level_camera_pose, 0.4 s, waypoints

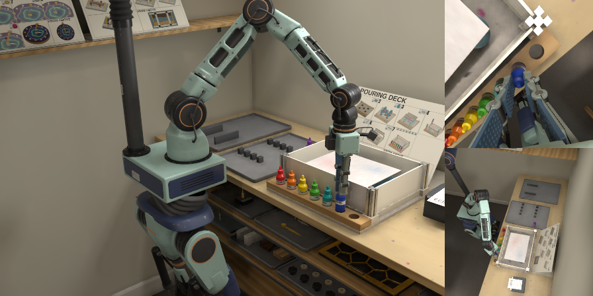R 331 673 1343, 1 100 0, 14 0 -99, 18. Base. Camera 1647, -1 37 93, 100 4 0
R583668586501600500514500401018 B500500500

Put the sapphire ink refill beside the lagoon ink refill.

R583671586501600500514500401010
